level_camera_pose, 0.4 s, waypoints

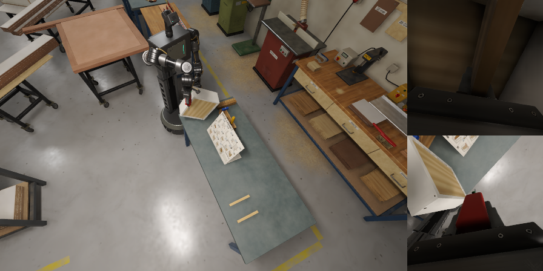R -83 1057 893, 0 100 1, -18 1 -98, 42. L 11 1318 1084, 15 3 -99, 45 -89 4, 16. Base. Camera 1575, 3 88 48, 100 -4 0
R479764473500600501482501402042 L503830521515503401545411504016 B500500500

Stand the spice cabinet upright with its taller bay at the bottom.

R479764474500600501482501402032 L500836521514501401509400500000
